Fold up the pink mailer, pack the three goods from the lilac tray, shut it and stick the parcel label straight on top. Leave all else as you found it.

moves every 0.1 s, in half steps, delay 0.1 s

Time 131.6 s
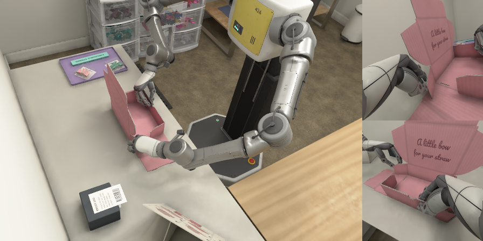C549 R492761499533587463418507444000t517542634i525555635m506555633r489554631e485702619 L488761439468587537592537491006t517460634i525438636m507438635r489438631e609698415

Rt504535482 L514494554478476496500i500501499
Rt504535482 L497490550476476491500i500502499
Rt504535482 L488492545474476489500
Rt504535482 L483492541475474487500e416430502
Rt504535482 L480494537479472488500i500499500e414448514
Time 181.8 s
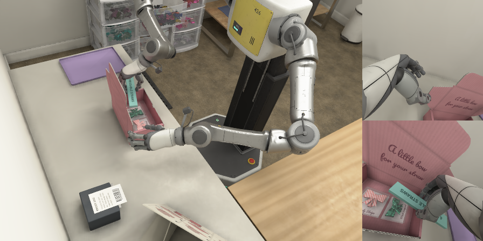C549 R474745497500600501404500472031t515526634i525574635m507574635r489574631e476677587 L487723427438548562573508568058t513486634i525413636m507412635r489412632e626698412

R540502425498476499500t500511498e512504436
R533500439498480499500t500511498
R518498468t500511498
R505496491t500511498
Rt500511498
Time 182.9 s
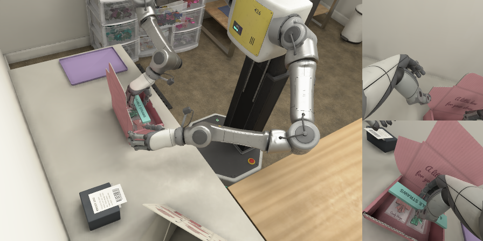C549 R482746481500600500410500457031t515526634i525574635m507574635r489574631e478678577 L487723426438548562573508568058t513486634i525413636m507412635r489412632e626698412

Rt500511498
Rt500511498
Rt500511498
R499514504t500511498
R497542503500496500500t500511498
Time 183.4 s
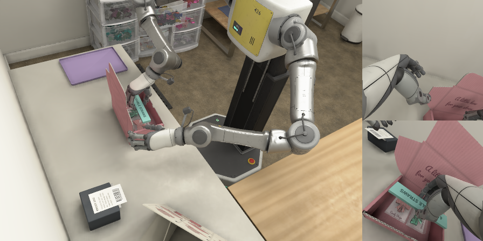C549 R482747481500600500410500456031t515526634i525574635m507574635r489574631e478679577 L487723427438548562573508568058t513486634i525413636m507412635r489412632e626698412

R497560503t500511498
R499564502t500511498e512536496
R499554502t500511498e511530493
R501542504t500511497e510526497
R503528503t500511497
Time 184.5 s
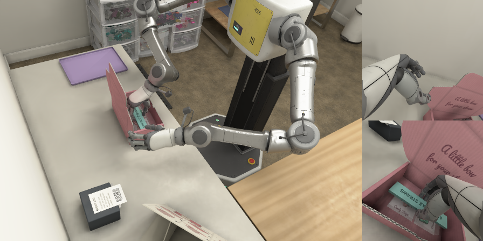C549 R481764481500600500411500454031t515526634i525574635m507574635r489574631e482689577 L487723427438548562573508568058t513486634i525413635m507412635r489412632e626698412

Rt500499500i500501500m500501500r500501500
Ri500501500
Rt500500501i500502500m500502500r500502500
Rt500499500r500502500
Rt499496500i500505500m500505500r500505500
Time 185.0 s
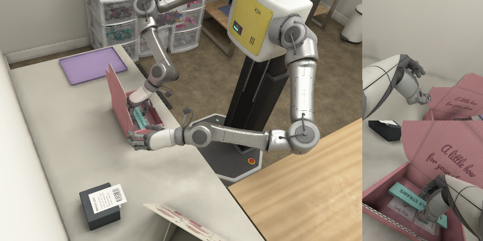C549 R481764481500600500411500454036t514524635i525576635m507576635r489575631e482689577 L487723427438548562573508568058t513486634i525413636m507412635r489412632e626698412

Rt499494499i500507500m500508500r500509500
hold
hold
Rt500499500
hold
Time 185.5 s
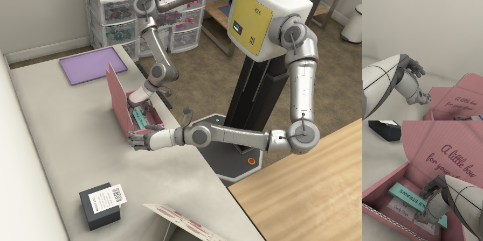C549 R481764481500600500411500454049t513518634i525583635m507584635r489584631e482689577 L487723427438548562573508568058t513486634i525413636m507412635r489412632e626698412

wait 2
R499472502t501504500i499496500m500497500r500496500 L492500504499504502500t501496500i500504500m500503500r500504500
R501442504t501507500i499493500m500493500r500493500 L485504505498506506500t501493500i500507500m500507500r500507500
R501418509498502499500t502510500i500490500m500490500r500490500e483454511 L489502507t502490500i500510500m500510500r500510500
R501412520496504499500t501504500i500495500m500495500r500495500e481448518 Lt502489500i500510500m500511500r500510500
R491430554488506498500t500503500i500495500m500495500r500495500e478466566 Lt502491500i500505500m500505500r500506500
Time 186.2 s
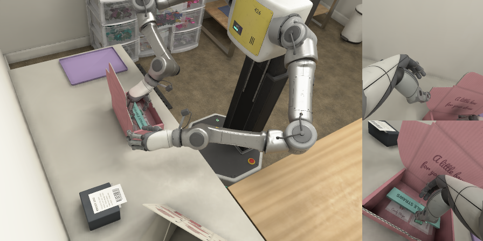C549 R481751482500600499411500455033t514526634i525575636m507576635r489576632e478680580 L485724427438547563575510565041t514478634i525422636m507421635r489421632e623698412

R479458588479506494500t500503500e480488614 Lt500497500i500505500m500505500r500505500
R472476607475504493500i500498500e489502643 Lt500497500m500504500
R471482611475504493500i500498500e500502647 Lm500501500
R471482609475504493500t500506499i500496499m500497499e511496651 Lt501489497i499507498m500503499
R470482606473504492500t499500500i500500499m500499500e523492647 Lt500499500i500501500m500501500
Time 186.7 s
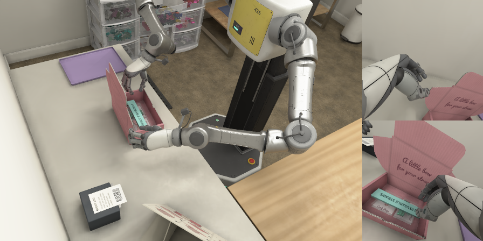C549 R475741505504598479409496460026t515529634i525571636m507572635r489572631e476678616 L485724427438547563575510566027t515471634i525428636m507427635r489427632e623698413

R468482601470506494500t500499500i500502500e535490645 L502498501i500499500
R464480593469506493500
R458478568467506492500
R452478540467506492500
R446480514465506491500
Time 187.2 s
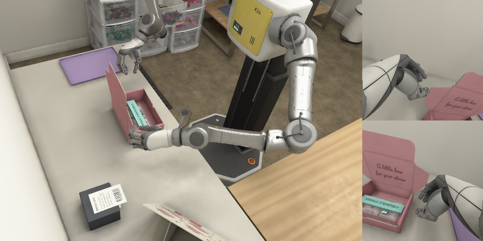C549 R465735526509588453406491466026t515529634i525572635m507571635r489572631e486676647 L485724428438547563575510566025t515470634i525429635m507429635r489427632e623698413

R446478497463506491500 L501500498500502500500
R446478491465506491500
R447478489464506493500
R447478489462506493500
R448478490465508491500
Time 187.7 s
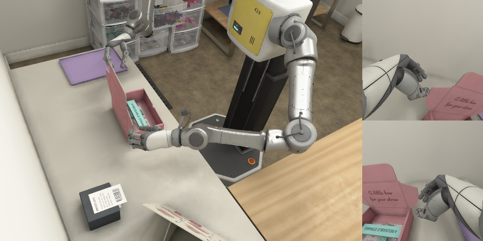C549 R450729523512567427404489474026t515529634i525572635m507571635r489572631e492688651 L485724427439547564575510565025t515470634i525429635m507429635r489427632e623697412

R451478489467508492500
R457482491468506495500
R474490495480504497500
hold
hold
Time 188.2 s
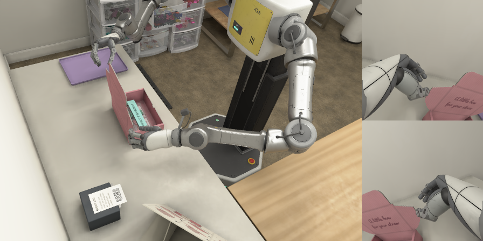C549 R440724520512547413402489481026t515529634i525572635m507571635r489572631e496700649 L485724427439547564575510565025t515470634i525429635m507429635r489427632e623697412

hold
hold
hold
hold
R503498499
hold
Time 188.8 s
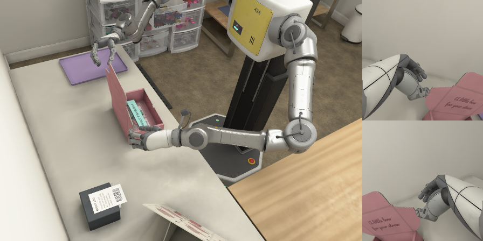C549 R440724520512547412402489481026t515529634i525572635m507571635r489572631e497701648 L485724427439547564575510565025t515470634i525429635m507429635r489427632e623697412

hold
hold
R512510479e493510478 L489512524
R519522458 L476524542
R519526454 L473526545
R516520461 L480518537
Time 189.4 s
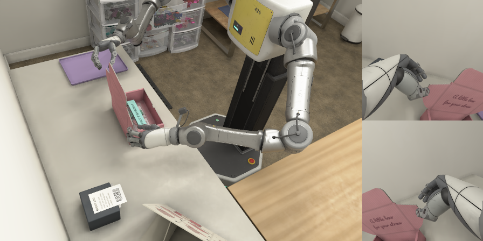C549 R443728513512547413402489481026t515529634i525572635m507571635r489572631e496705643 L480728434439547564575510565025t515470634i525429635m507429635r489427632e619704416

R512510479 L492510523
hold
hold
L501498503
Rt500501500i500499500m500498500r500498500 Lt500499500i500501500m500501500r500503500
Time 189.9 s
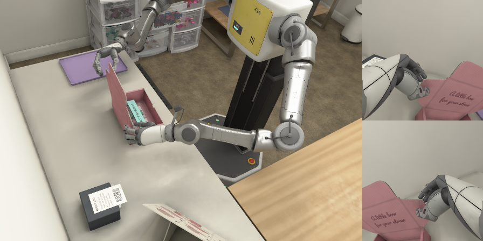C549 R444729510512547412402489481026t515529634i525572635m507571635r489572631e496708640 L479729436439547563575510565025t515470634i525429635m507429635r489427632e618707418

Rt501504500i500495500m500495500r500495500 Lt501496500i500504500m500505500r500506500
Rr500495500 Lr500506500
Rt501503500i500495500m500495500r500494500 Lt501496500i500504500m500505500r500506500
Rt500503500i500495500m500495500r500494500 Lt501496500i500504500m500505500r500506500
Ri500495500m500495500r500494500 Li500504500m500505500r500506500
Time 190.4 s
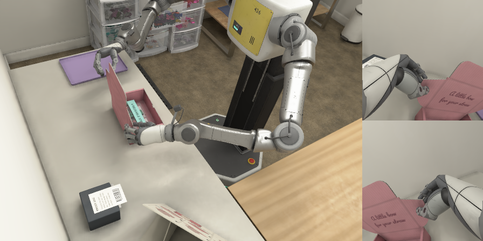C549 R444730510512547412402489481016t516533634i525566635m507565635r489566632e496708640 L479730437439547564575510565016t516465634i525433635m507434635r489435632e618707418

Rt500503501i500495500m500495500r500494500 Lt501497500i500504500m500505500r500506499
Rt500503501i500495500m500495500r500494500 Lt501497500i500504500m500505500r500506499
Rt501504500i500495500m500495500r500494500 Lt501496500i500504500m500505500r500505500
Rt501506500i500495500m500495500 Li500505500m500505500
Rt501506500i500496500 Lt501496500i500505500
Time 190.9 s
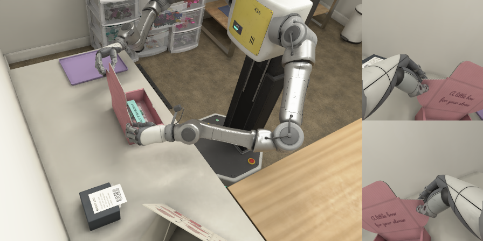C549 R444730510512547413402489481003t516538635i525558636m507557636r489556632e496708640 L479730437439547564575510565004t517461634i525440635m507442636r489444631e618707418

Rt500505499i500497499m499498499r500498499 Lt500501500i500505500m500501500
Rt501515494i498493496m499496497r500496498 Lt501490497i499504498m500503498r500502499
Rt503525489i497488494m499493496r500495498 Lt502479492i498508495m499506496r500503498
Rt503528487i497486493m500492495r500495498 Lt503471487i497512493m499508495r500504498
Rt503527488i497485494m500491496 Lt503474488
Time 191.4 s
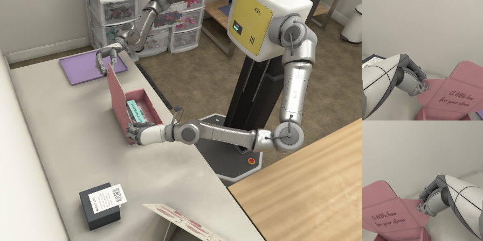C549 R444730510512547413402489481000t517541634i524555635m506555635r488555632e496708640 L479730437439547564575510565000t517458634i524443634m506444635r489446631e617707418

Rt502526489 Lt502475489i498513494m499509496r500502499
Rt502526488 Lt502475489
Rt502527488 Lt502475489
Rt502527488 Lt502475489
Rt502527488 Lt502475489
R509500503500506500500t502527488 L511498506500492500500t502475489
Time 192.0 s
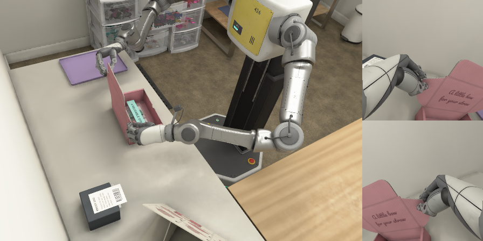C549 R444730510512547413402489481000t517541634i523555635m507555635r488554631e496708640 L479730437439547564575510565000t517457634i525444634m505444635r489446630e617707418

R519500505500518500500t502527488 L526498516500476500500t502475489
R529500508500528500500t502526488 L539498523499466502500t502475489m500509495
R533500508499530502500t502526488i498486493e530550487 L538498524499462502500t501475489
R533500503499532502500t502527488e527550478 L533500527499460502500t501475489m501510495
R532500501500532500500t502527488e526550469 L527500527499460502500t501475489
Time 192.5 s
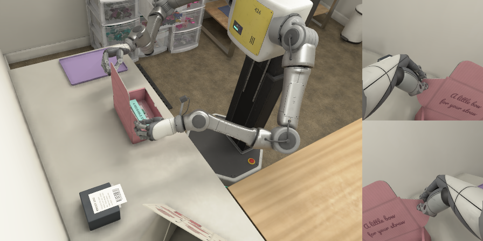C549 R449730512491547412401488504000t517541634i523555635m507555635r488555632e503718639 L487730440423548543554511583000t517457633i525444634m506443636r489445631e624731435

R532500499498532499500t501526489r501495498e529552462 L524500528501462503500t501475489
R532500495497534501500t501526489e528552453 L523500532501462503500t501475489
R537502492497534501500t501526488 L522500538501462503500t501476489
R543502488497532501500t501526488 L522500544499462504500t501476489e477550600
R546502485497530501500t501526489i499486494 L520500550499462504500t501476489e474542601
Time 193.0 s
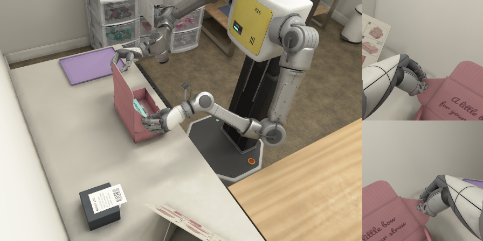C549 R458730512463546419407487536000t517542634i523556635m507554635r489553631e511731628 L493730448412547510518513597000t517457633i526443634m508444635r489447630e622747460

R545504480497528501500t501526489 L517502553501464504500t501476489r500501500e471536602
R546506478497526501500t501526489r500498499 L512504555501468504500t501476489m498510495e471524585
R548508473497522503500t501526489i496486494 L507506558498472506500t501476489i496514494e474512554
R550512473497516508500t501527488i495487494 L507510556497480508500t501476490m498508496r500501500e483504524
R549518482497510509500t501527488m499494497 L510518548497488509500t501475489e497502501
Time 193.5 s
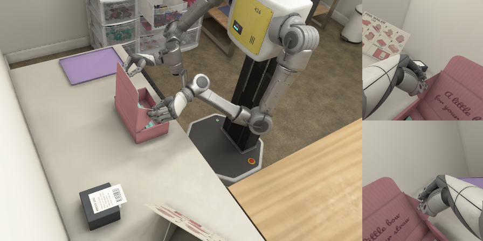C549 R467731508446542427417486554000t517540634i526557636m507553635r489551630e521742612 L497731458411543487493514599000t517458634i523442635m507445635r489447630e616752478

R546528491495504509500t501527488i496486494 L517528542494494511500t501474488e515502495
R541536498495500509500t501527488i497484493 L521536537495498509500t501473488i499515494r500501500e530504500
R538542505495498507500t501527488m498492495 L523542532495502507500t501474489
R531546507498496506500t501526489m498491495 L521544525496506505500t501474489m500509495
R527548508t500525489i499481492 L518544519499504504500t501475489r500501500
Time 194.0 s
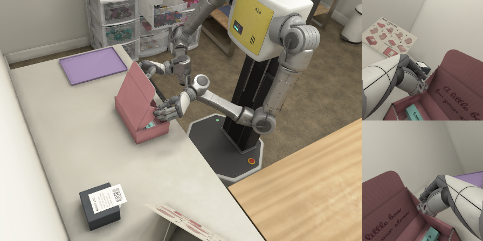C549 R476739510439534428421482558000t517542634i522560636m506556635r489551630e529746614 L503740465408534480485518597000t517458634i525439636m506444635r489449630e624754479

R520546509499494502500t500525489e508502524 L515542516499500502500t501475489
R509536510500492500500t500524489i498481492 L511532510502490501500t501474489
R501518509503490499500t500525489 L507518505504478499500t501475489r500501499
R498508506t500525489 L504506501504478499500t500475489i497518492
R499504504503494499500t500525489i497480491 Lt500475489r500501500
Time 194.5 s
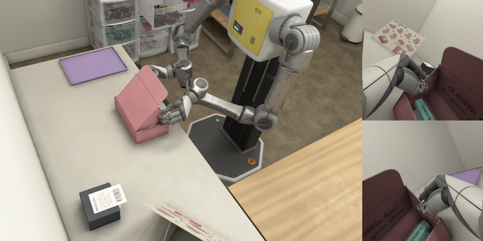C549 R478746513441532426419481556000t517541634i524559636m505555635r489551630e530746620 L507746465411532468471516595000t517457634i526441635m507445635r489450629e624756487

Rt500525489 Lt500476489
Rt499525489 Lt500475489i495516493
Rt499525489 Lt500475489
R502498501500500500500t499525489i501480491 Lt500475489r500501500
Rt498525489 Lt500476489
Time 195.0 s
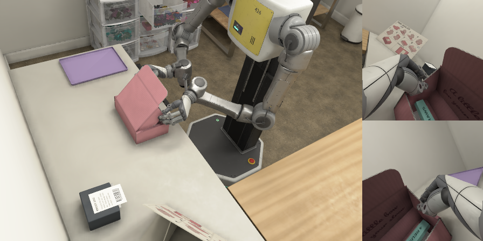C549 R478746513441532426419480556000t517541634i520558635m505555635r489551630e530746621 L507746465411532467471516594000t517457634i526442635m507445635r489451630e624756487

Rt498525489 Lt500476489
Rt498525489 Lt501476489r500499500
Rt498515494i501487495m500495498 Lt500476489
Rt500503499i500498499m500499499 Lt500476489
Rt500499500i499500500m500501500r500501500 Lt500476489r500501500
Ri499501500 Lt500476489
Rm500501500r500502500 Lt501476489
Rt500499500i500501500m500501500r500502500 Lt501476489r500499500
Rt499496500i499503500m500504500r500504500 Lt501476489
Rt499492500i501509499m500510500r500512501 Lt501476489
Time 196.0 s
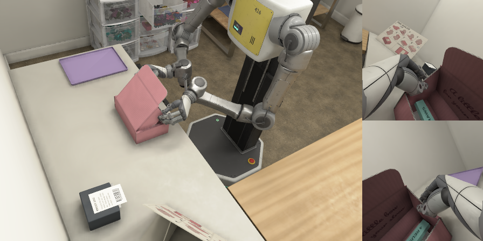C549 R478746513442532426419481555005t517538634i520562636m505558635r489554630e530746621 L506746465411532467471516594000t517457634i526442635m507445635r489451630e624756487

Rt498490500i503513499m500513500r500517501 Lt501476489r500501500
Rt499493500i504510499m501511500 L501500503t501476489
Rt500497500i503504500r500508501 Lt501476489
Ri501499500 Lt501476489r500499500
R502500501 Lt501476489
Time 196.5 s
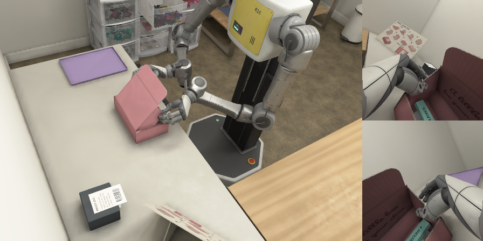C549 R478746513442533426419481555027t515529634i524573635m506572635r489571631e530746621 L506746466411532467471516594000t517457634i526442635m507445635r489452630e624756487

R502502501500498500500i500499500 Lt501476489m499508496
R507504505501498498500 Lt501476489r500501500
R522502515 Lt501476489
R538498524504498501500 Lt501476489
R545492529508492507500e505494538 Lt501476489r500499500
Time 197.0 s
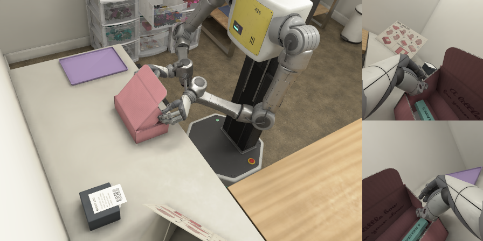C549 R482746516443534425418480554026t515529634i524572635m506572635r489572631e532746624 L506746466411532467471516594000t517457634i526442635m507445635r489452630e624756487

R541486528515486512500e490484545 Lt501476489
R529480519520482516500e478476543 Lt501476489
R522478510523478519500e471470538 Lt501476489i496517492r500501500
R521478507523478519500e466468536 Lt501476489
R521476507523478519500 Lt501476489
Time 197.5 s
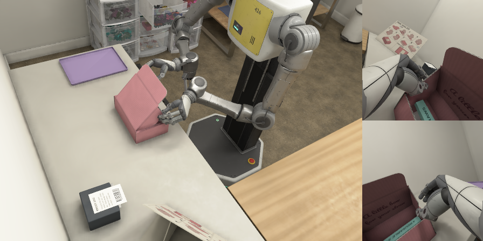C549 R490742521450540423415460534026t515529634i524572635m506572635r489572631e527740635 L506746466411532467471516594000t517457634i527442635m507445635r489451630e624756487

R519474505524478517500 Lt501475489r500499500
R519472505524476517500 Lt501475489
R520472503523476519500 Lt501475489
R519468500525478520500e456456520 Lt501475489r500501500
R518464496524478517500 Lt501475489
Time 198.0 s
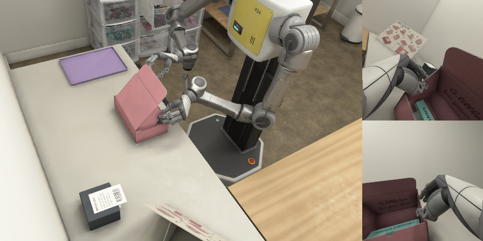C549 R495735522459550424419441506026t515529634i524572635m506572635r489572631e518730642 L506746466411532467471516594000t517458634i527442635m507445635r489451630e624756487

R517456489523478519500 Lt501475489m499507496
R517452483523476519500 Lt501475489r500499500
R517444476524478517500e445456487 Lt501475489
R517438472524478517500e439452474 Lt502475489
R514434467525478520500e438450467 Lt502475489i494517492r500501500
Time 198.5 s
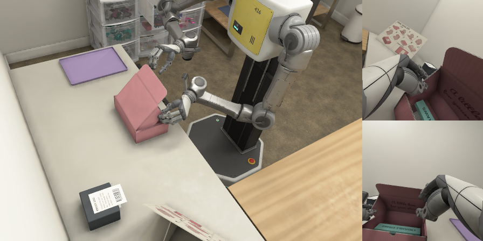C549 R499722517465560428432431476026t515529634i524572635m506572635r489572631e504719640 L506746466411532467471516594000t517458634i527442635m507445635r489451630e624755487

R511434464525476520500e437444462 Lt502475489
R504442461520480516500e442444460 Lt502475489
R485462460514486509500 Lt502475489i499516493r500499500
R476482468507494505500 Lt502475489
R485492484503498503500 Lt501475489i498516493
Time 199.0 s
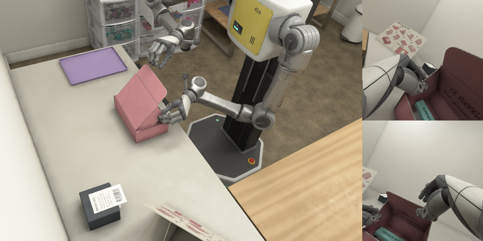C549 R497711507468567433445429456026t515529634i524572635m506572635r489572631e491707631 L506746466411533467471516594000t517458634i526443635m507445635r489451630e624755487

R497496497 Lt502475489r500501500
Lt502475489
Lt502475489
R498506493 Lt502475489r500499500
R490520475501504496500 Lt502475489
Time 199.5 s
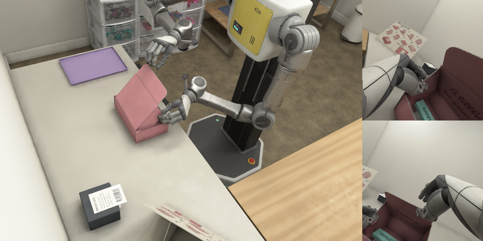C549 R496711506467567433446429455026t515529634i524572635m506572635r489572631e491707631 L506746466411533467471516594000t517457634i525442635m507445635r489452630e624755487

R483530464502504494500e496514464 Lt502475489
R485530465e498512470 Lt502475489r500501500
R490524475e500510481 Lt502475489
R498512489 Lt502475489m498507497
R501502498 Lt502475489r500499500
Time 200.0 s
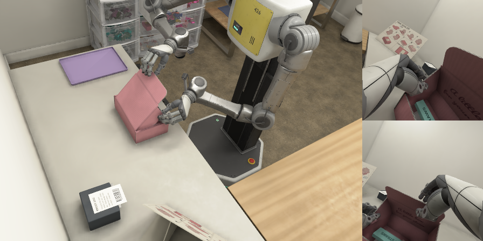C549 R493718499468568435443431456026t515529634i524572635m506572635r489572631e491710625 L506746466411533467471516594000t517457634i525442635m507445635r489452630e624756487

Lt502475489m499507497
Lt502475489
Rt500502500i501499500m500498500r500497500 Lt501475489r500501500
Rt501504500i501496500m500496500r500495500 Lt501475489
Rt501504500m500496500r500495500 Lt501475489
Rt501504500i500496500m500495500r500495500 Lt501475489r500499500
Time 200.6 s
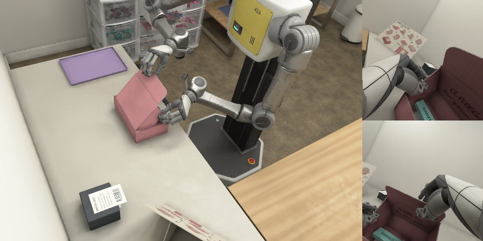C549 R493718499468568435443431456021t515532634i525569635m506569635r489568631e491710625 L506746466411533467471516594000t517458634i525442635m507445635r489452630e624756487

Rt501503500i500496500m500495500r500495500 Lt501475489
Rt500503500i500496500m500495500r500495500 Lt501475489
Rt500503500i500496500m500495500r499494500 Lt501475489r500501500
Rt501503500i500496500m500495500r499494500 Lt501475489
Rt501504500i500496500m500495500r500494500 Lt501475489
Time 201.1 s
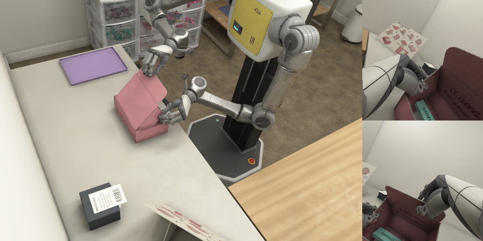C549 R493718499468568435443431456009t516537634i525563635m506561635r489560632e491710625 L506746466411533467471516594000t517458634i525442635m507445635r489451630e624756487

Ri500496500m500495500 Lt501475489r500499500
Rt501503500i500495500m500496500 Lt501475489
Rt501504500i500495500 Lt501475489
Rt500501500i499498500 Lt501475489r500501500
Rt501512496i498494497m500496498r500497500 Lt501475489
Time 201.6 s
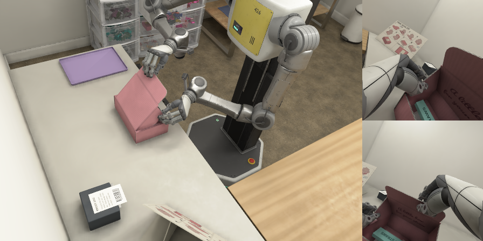C549 R493718499468568434443431456001t517540634i526558636m506556636r489555632e491710625 L506746466411533467471516594000t517458634i525442635m507445635r489451630e624756487

Rt502522491i497489494m500493496 Lt501475489
Rt503527488i497486493m499492495 Lt501475489r500499500
Rt503525489r500495497 Lt501475489
Rt502526489m499491496r500494497 Lt501475489
Rt502525489i498486494 Lt501475489r500501500
R504498501498502506500t502526488r500495498 Lt501475489
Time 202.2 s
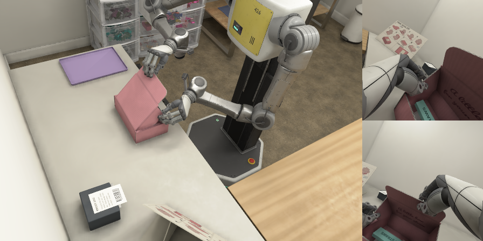C549 R493718499468568435443431455000t517542634i524557635m506555635r489553632e491710625 L506746466411533467471516594000t517458634i525442635m507445635r489451630e624756487

R506502502490502516500t502526488 Lt501475489
R509506503484500526500t502526488 Lt500475489r500499500
R511508504482500532500t502525489e524528511 Lt500475489
R511508504482500532500t502525489 Lt500475489
R509510503482500532500t502525489 Lt500475489r500501500
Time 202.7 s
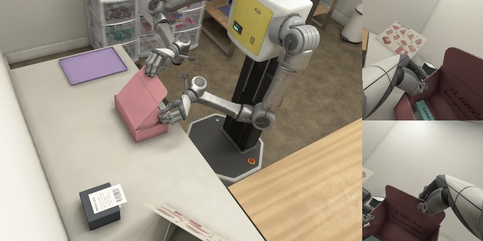C549 R494719500454551427460415466000t517543633i525558635m506555635r488552631e496716627 L506746466411533467471516594000t517458634i525443635m507445635r489451630e624755487

R509512503482500532500t502525489 Lt500475489
R509512503482498532500t502525489i496484493 Lt500475489
R509516503484498532500t501524489e505508493 Lt500475489r500499500
R511522504484500532500t501524489e502508488 Lt500475489
R511526504483500528500t501523490i497482492 Lt500475489
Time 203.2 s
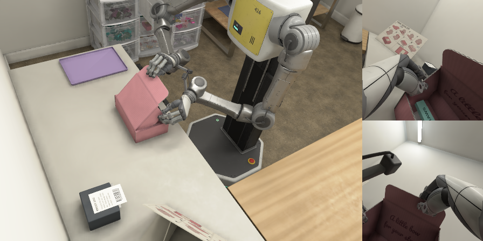C549 R495722501443523421488403481000t518544633i524559636m506555636r488552631e500721626 L506746466411533467471516594000t517458634i525443635m507445635r489451630e624756487

R511532504488498521500t501523490 Lt500475489r500501500
R508536503493498512500t500522490 Lt500475489
R503538499499500504500t500521490i500481491m499490494r501495498 Lt500475489
R499536497503500497500t500521491r501494497 Lt500475489r500499500
R498522495t500523490i497484493 L502496501500500500500t500475489
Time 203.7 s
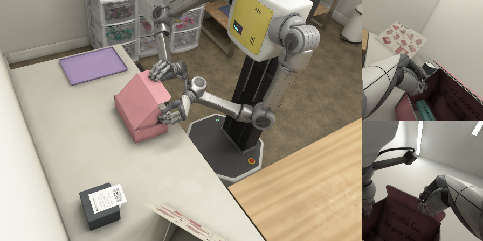C549 R497730502441512420498401487000t517541634i530554634m505555635r489553632e502724624 L506746466411533467471516594000t517458634i525443635m507445635r489451630e624756487

Rt501526489i493490496m501492496r500495498 Lt500475489
R499504497501500498500t501528488i494491496 Lt500475489r500501500
Rt501527488i496489495 L504498501t500475489
R499500497t500516494i497493497m499495498r500496498 Lt500475489
R499496497501500496500t500502499i500498499m499498499r500499499 Lt500475489r500499500
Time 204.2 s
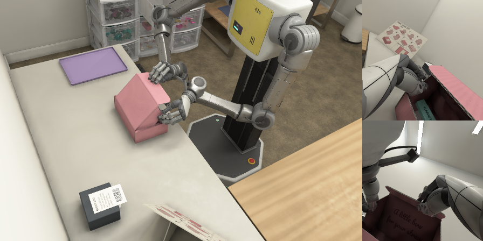C549 R497730502441512420498401486000t517541634i525556635m507556635r489554632e502724624 L506746466411533467471516594000t517458634i525443635m507445635r489452630e624756487

R501490498t500499500i501500500m499500500r501500500 Lt500475489
R501488498501500496500t500499500i501500500m499500500r500501500 Lt500475489
R501488498501500496500t500499500i500501500m500501500r500501500 Lt500475489r500501500
Rt500499500m500501500r500501500 Lt499475489
Rt499496499i500504499m500504499r500504500 Lt499475489
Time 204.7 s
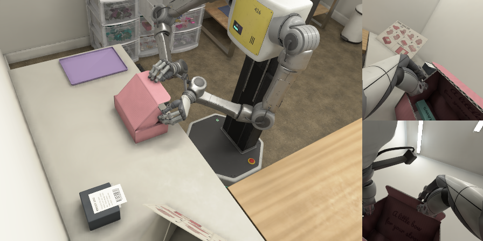C549 R497728502442514420496401486003t517539634i526559635m506557635r489556632e502723625 L506746466411533467471516594000t517458634i525443635m507445635r489451630e624756488

Rt499493500i500509499m500511500r500508499 Lt499475489r500499500
Rt498491500i501514499m500516500r500513500 Lt499475489
Rt498490501i500516500m500515500r500515500 Lt499475489
Rt498489500i499517499m500511500r500510500 Lt499475489r500501500
R515496501501502498500t498489500i497516499m500509500r500511500 Lt499475489
